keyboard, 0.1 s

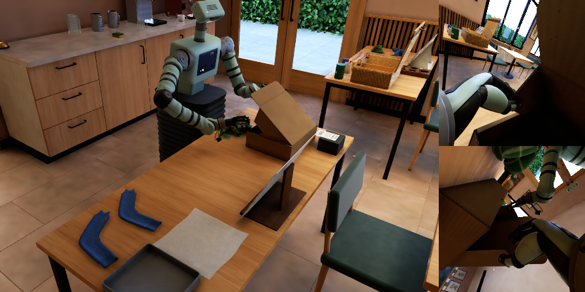R 162 823 1663, 91 -4 -42, 41 -21 89, 32, tips 12 17 104, 18 62 105, 3 62 105. L 400 804 1884, 59 35 -72, -77 -1 -64, 0, tips 14 -32 105, 18 -44 104, 4 -44 105. Base. Camera 968, 1 50 87, 100 -2 0

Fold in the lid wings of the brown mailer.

R> d6 f3 w1 k3 q1 x1
